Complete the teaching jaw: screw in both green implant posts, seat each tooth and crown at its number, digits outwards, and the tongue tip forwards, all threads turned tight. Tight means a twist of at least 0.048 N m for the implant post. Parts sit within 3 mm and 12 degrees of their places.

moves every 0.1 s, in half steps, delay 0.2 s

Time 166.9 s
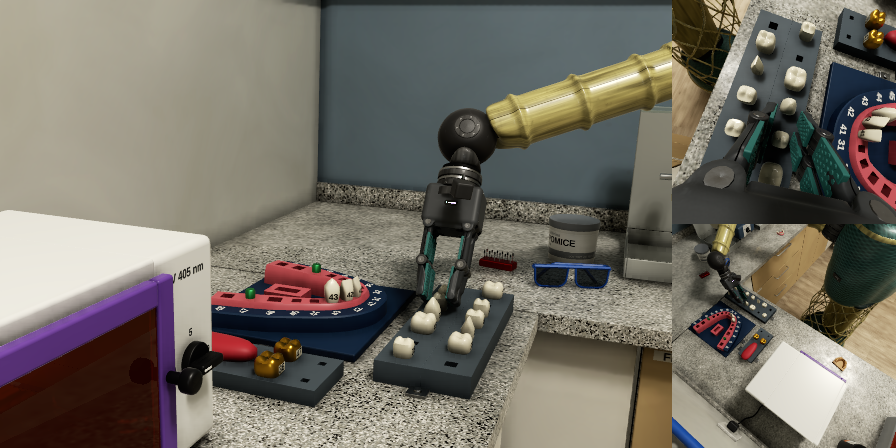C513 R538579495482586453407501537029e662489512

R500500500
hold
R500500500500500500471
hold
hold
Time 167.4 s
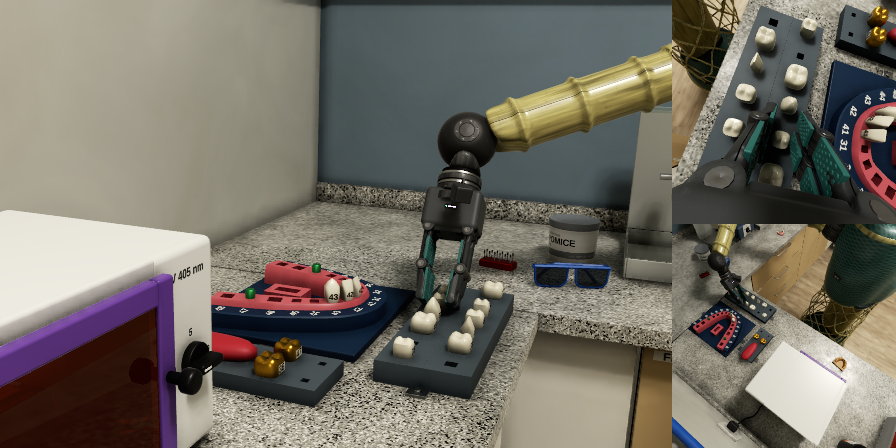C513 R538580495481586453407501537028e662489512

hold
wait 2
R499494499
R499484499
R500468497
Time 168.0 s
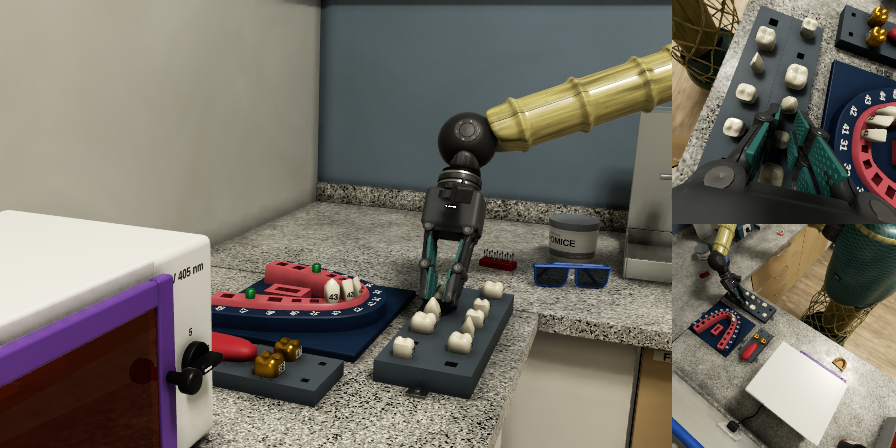C513 R538580495481586453407501537020e662490512

R499454499
R490436498500506500500e509482495
R475426496500516500500e507474493
R446434494500538500500e491464492
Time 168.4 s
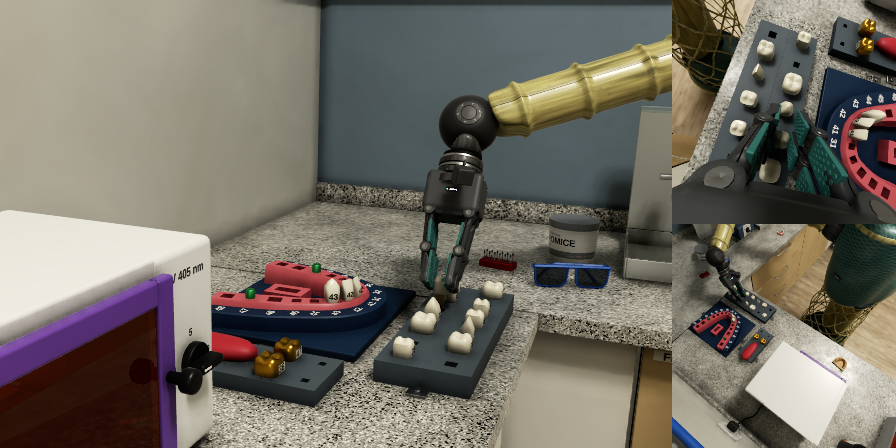C513 R538572495481586453408500538020e663487512

R418454493500558500500e474454491
R403476493500568500500e454450490
R398490492500572500500e440444487
R400500493501574501500
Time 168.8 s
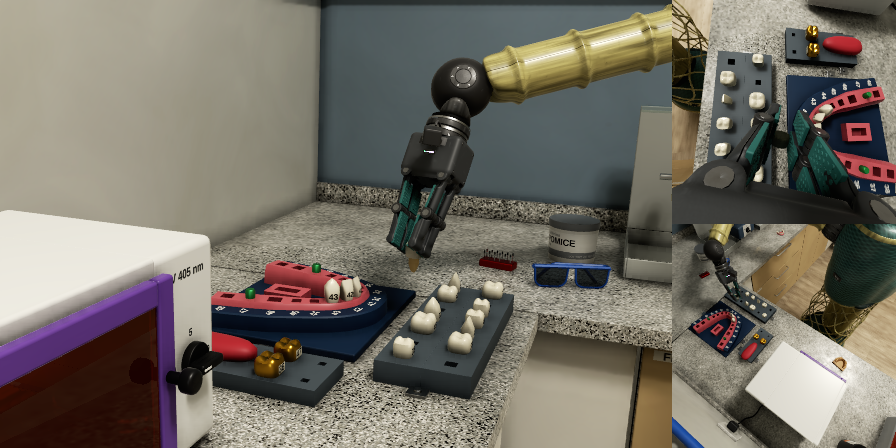C513 R524560495467586462425501566020e661480510

R404502495501572501500
R414510494501564501500
R424522493500556500500e391416450
R439532495500544500500e403442458
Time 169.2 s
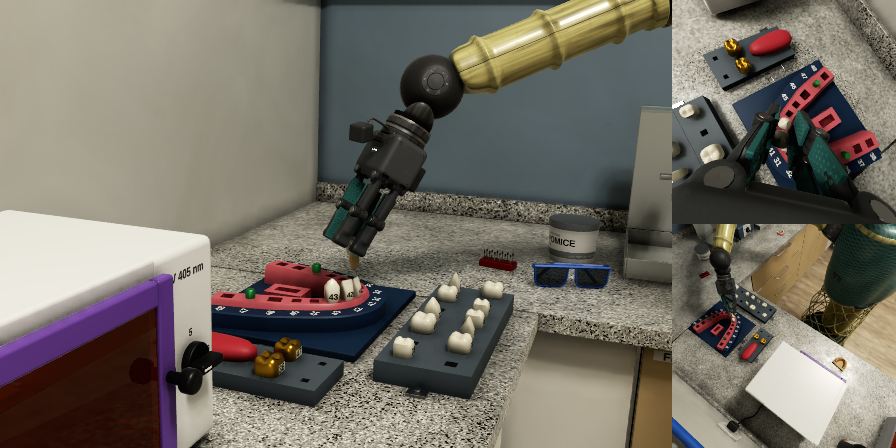C513 R503560494453587484469501595020e644464505

R465540499503526500500e426470472
R486538502501512501500e457488485
R497526500e478496493
R499510499500502500500e489498497
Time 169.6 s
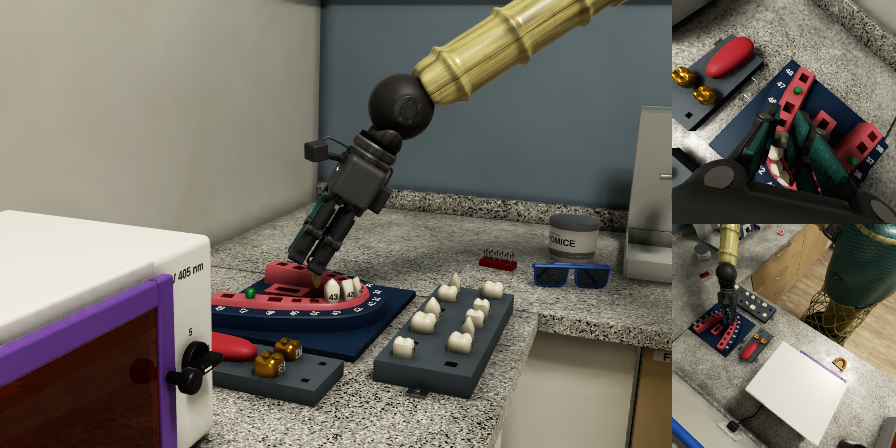C513 R492567493450587498495500600020e624452497

Re496500498
hold
hold
hold
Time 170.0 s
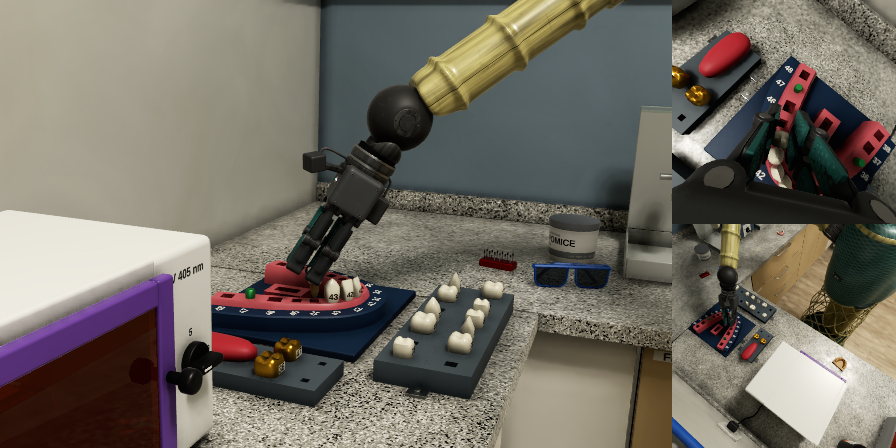C513 R492569493450587498497500600020e621451497

hold
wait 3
R500506500
R500512500
R500522500
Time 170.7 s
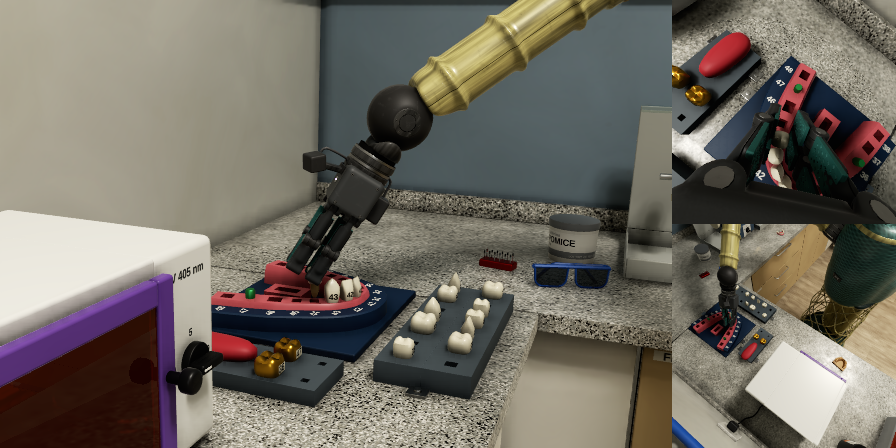C513 R492569493450587498497500600020e621452497

R500528500
R500526500
R500520497501500499500
R500510497
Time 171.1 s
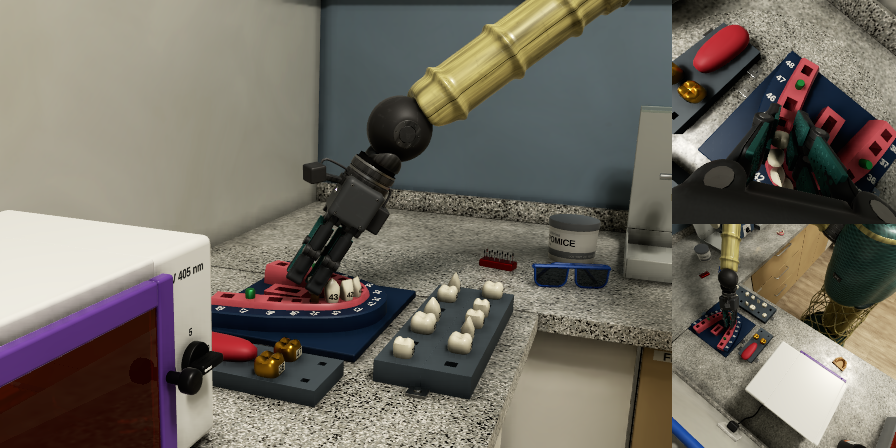C513 R492574494450587498496500600020e619453497

hold
R500502500
hold
R500502500500500500511
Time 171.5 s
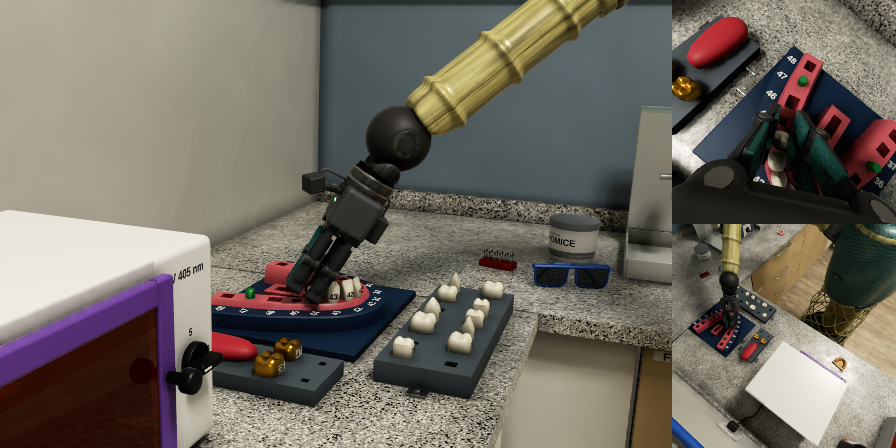C513 R492576493450587499497499600020e616453496

hold
hold
hold
R500498500
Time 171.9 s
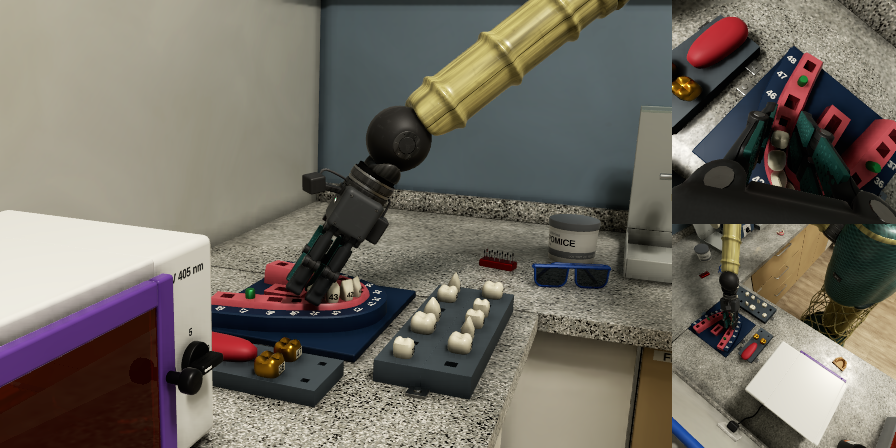C513 R492576493450587499497500600032e616453496

R500492500
R500486500
R500474500
R503464497500498500500e528500507
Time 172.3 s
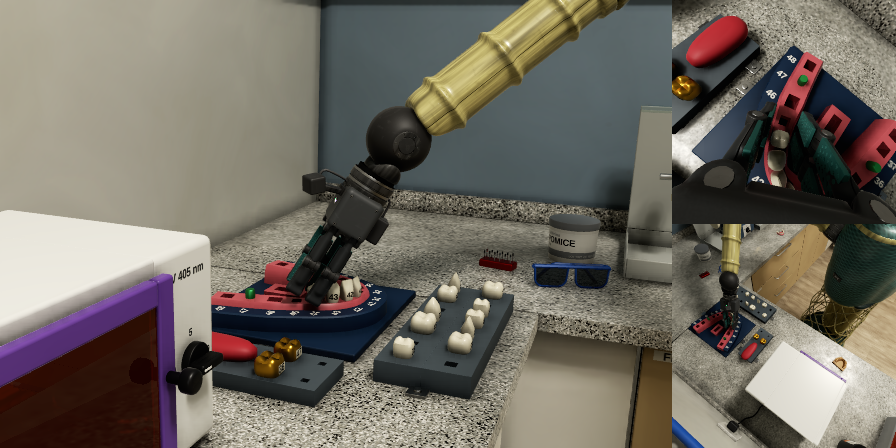C513 R492576494450587499496499600031e617453496

R519450494500488500500e560512522
R542442490500476500500e586524530
R569460484500460500500e603536534
R588486478499446501500e611562540
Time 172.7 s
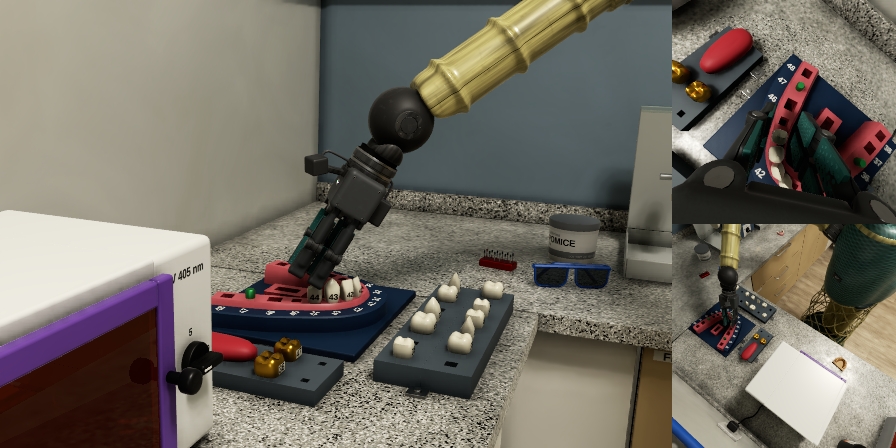C513 R494568493450587497493499600031e624453498

R601502474499438501500e619584543
R608506473500434500500e616590536
R613506471499432499500e603584526
R613504471499432499500
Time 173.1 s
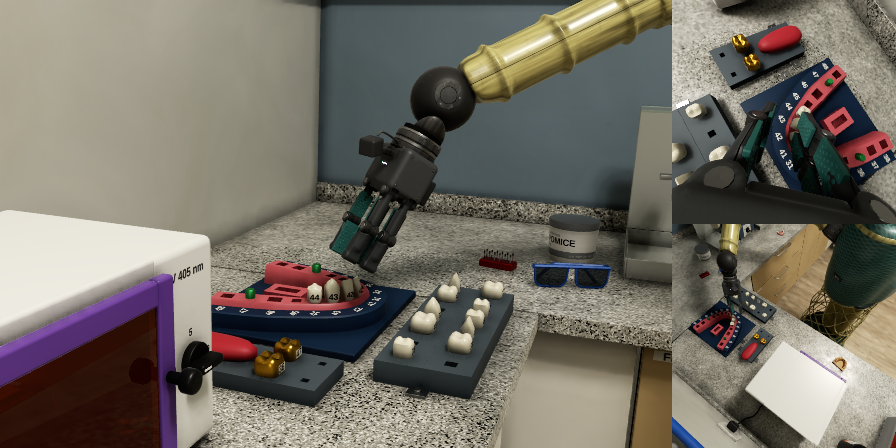C513 R511563488454587479458499591031e648464506

R609508472499432499500
R604514472499436499500
R578524479499452499500
R543534488499472499500
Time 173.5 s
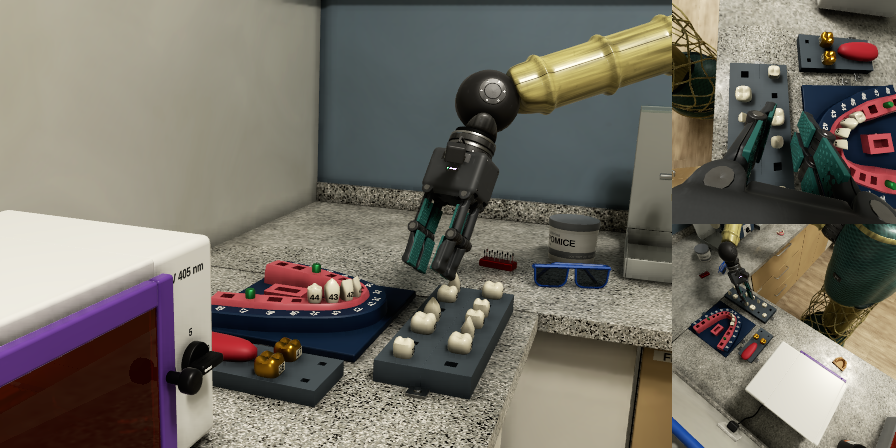C513 R536564482470587460419499559031e668479509

R517532492499486499500
R504518496
R501506499
hold
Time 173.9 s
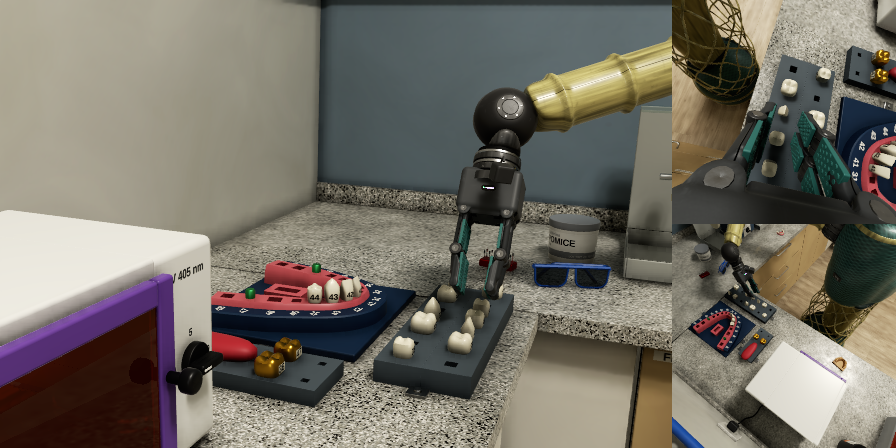C513 R547570479481586453407500538031e673484509

hold
hold
R499508499
R499518499e496512504
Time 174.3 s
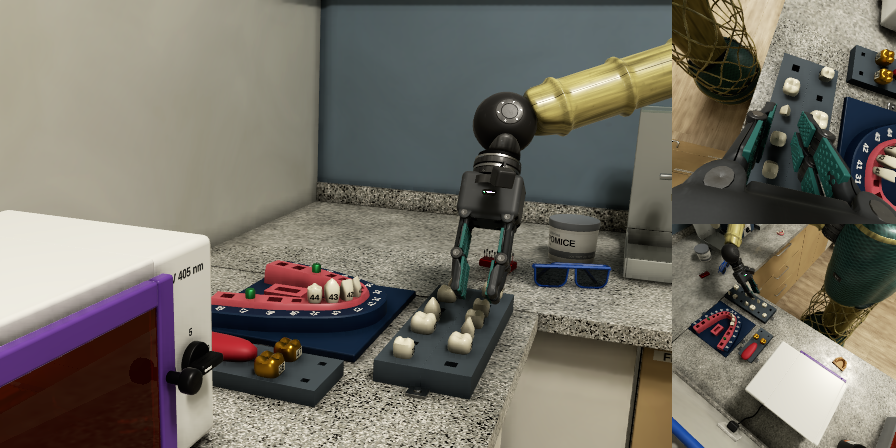C513 R547571479481586453407500537031e673484509

R500528500e496514504
R500532500501502499500e493512504
R499528499
R499522499500500500500
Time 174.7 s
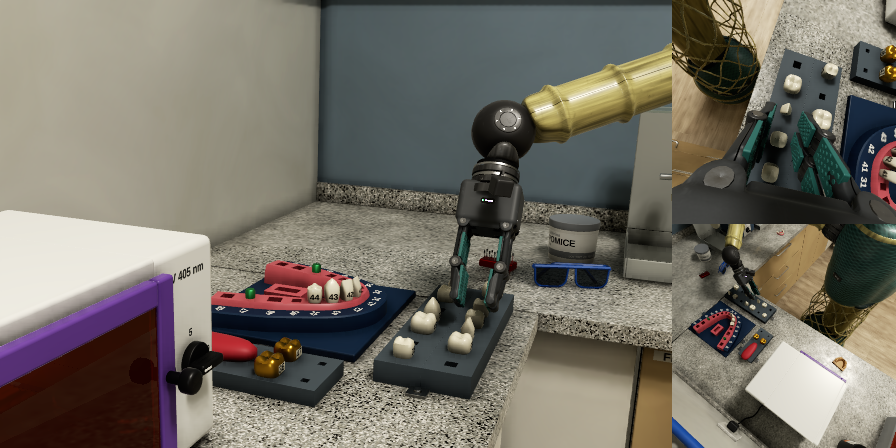C513 R547575479481586453407500537031e672486510

R500512500
hold
hold
R500502500500500500469
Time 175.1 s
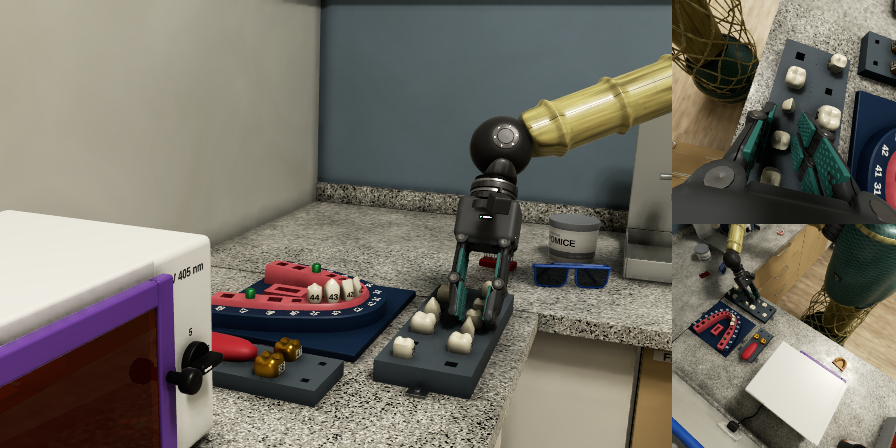C513 R547580479482586453407501538031e671487510

hold
hold
hold
hold
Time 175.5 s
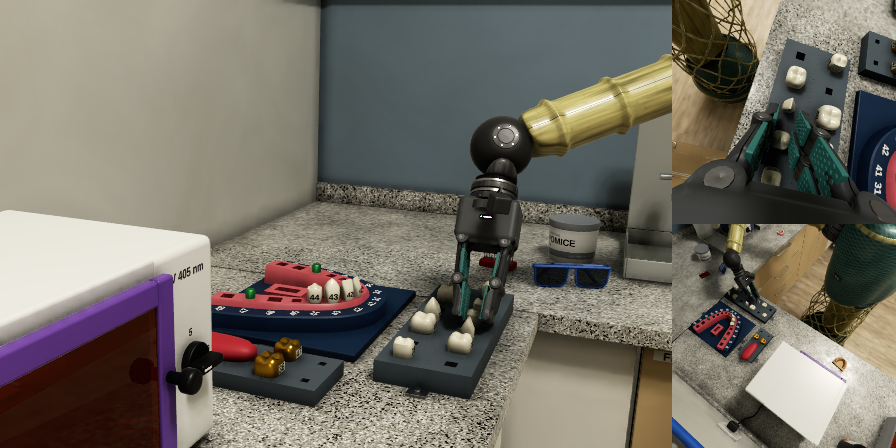C513 R547580479482586453407501538022e671487510

hold
R499494499
R499486499
R500470500
R499454499
R492438500500504500500
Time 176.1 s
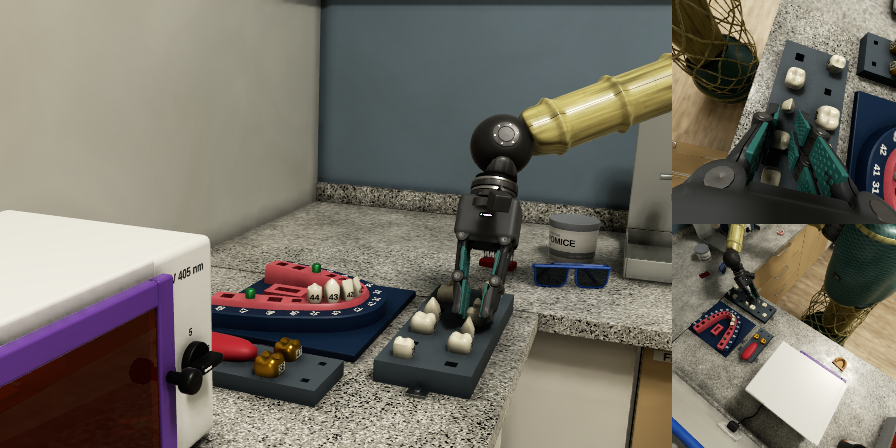C513 R547578479481586453407501538022e671487510

R480428502500512500500
R450436510500528500500
R420450515500546500500e462466496
R395472521500558500500e442464498
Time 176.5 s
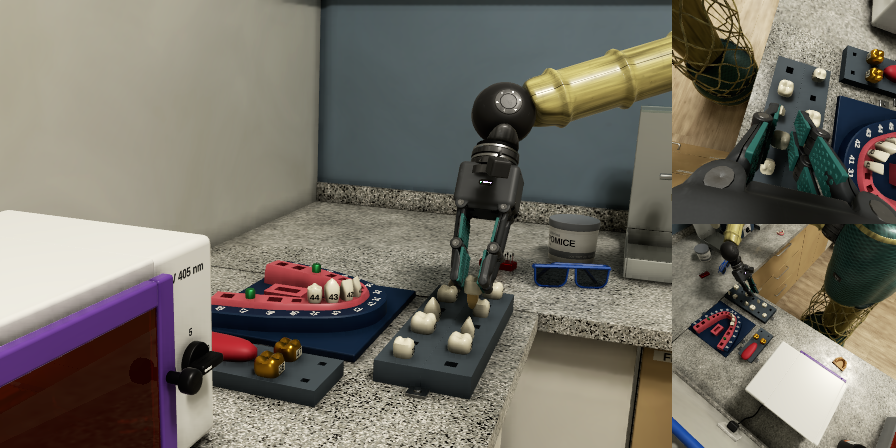C513 R545566480479586454409500542022e673482509

R384490523500566500500
R381498523501570501500
R381500523501570501500
R391498522501564501500
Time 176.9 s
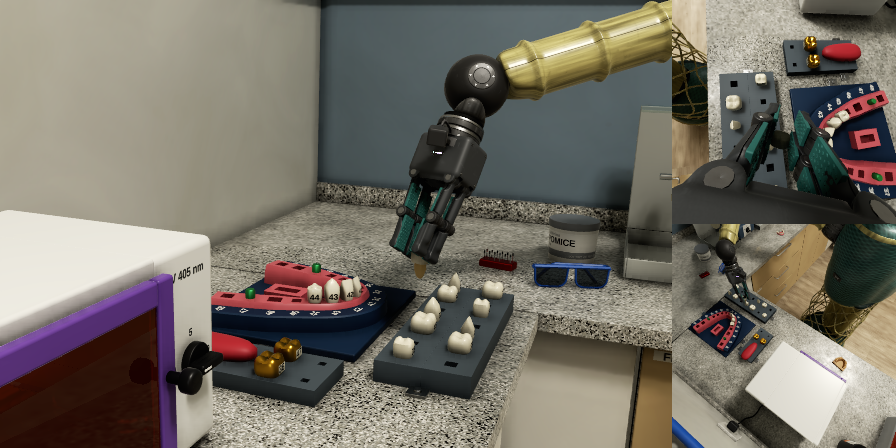C513 R524559485464587466433501574022e660473508

R401500521501560501500e386414454
R411508521501554501500e383422447
R418522517503548500500e381436445
R431532516503542500500e386450444
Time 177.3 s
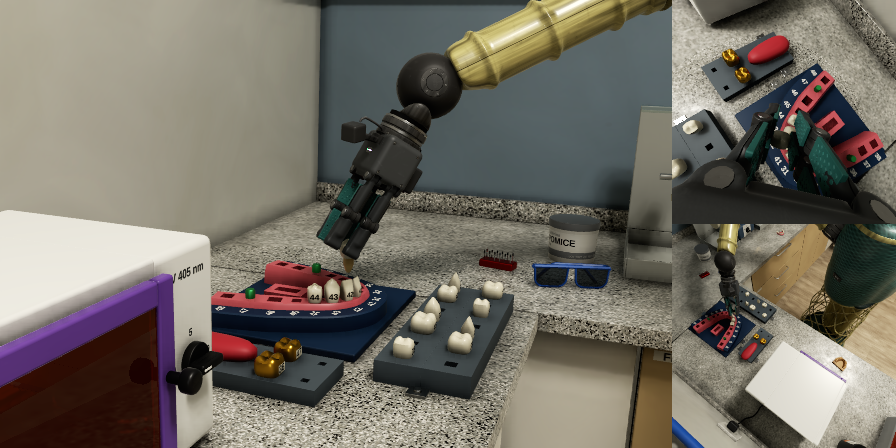C513 R501559490452587487475501597022e637456501

R457540509501526501500
R483538505501512501500
R498526504
R500512500
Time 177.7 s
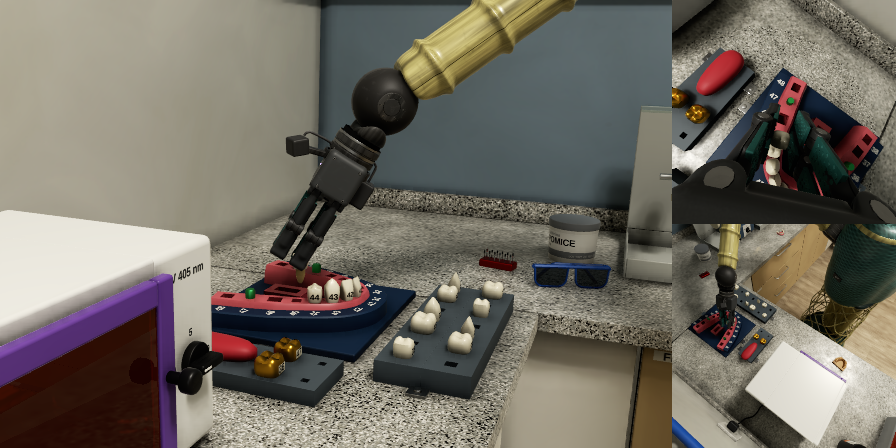C513 R486565493450587502504500600022e614446492

hold
hold
hold
hold
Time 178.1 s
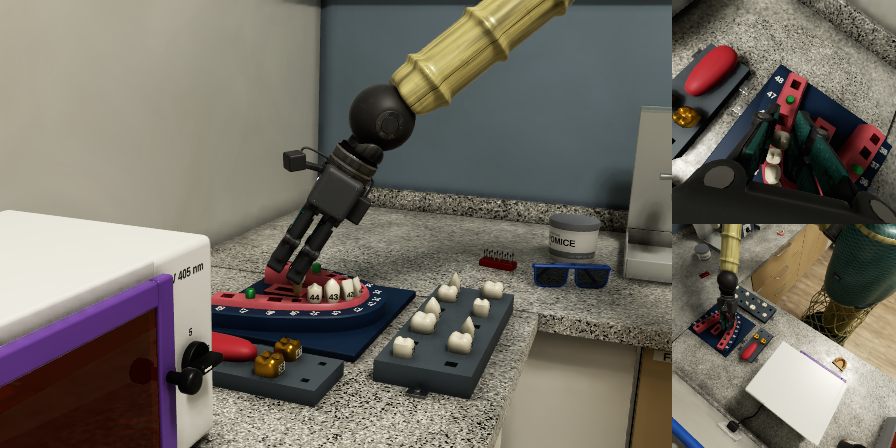C513 R486569494450586503506499600022e610445490

R500500500
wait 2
R500504500
R499512499499502499500
R499522499
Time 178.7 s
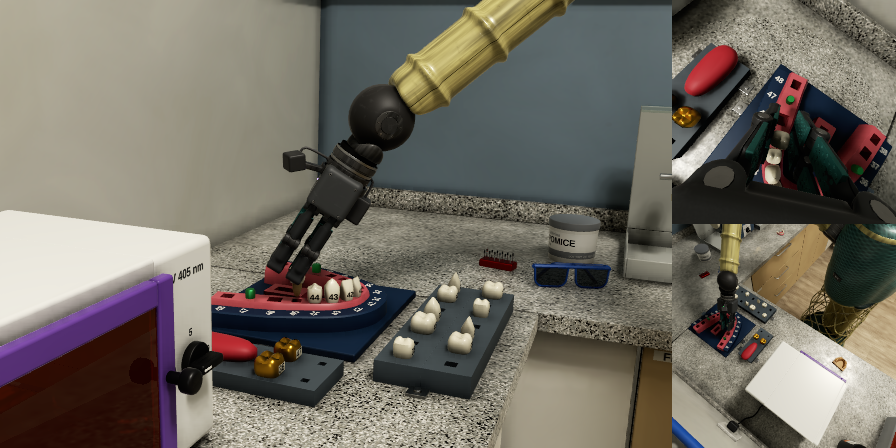C513 R486569494450586503506499600022e610445490

R499530499
R500528500
R500520500
R500510500
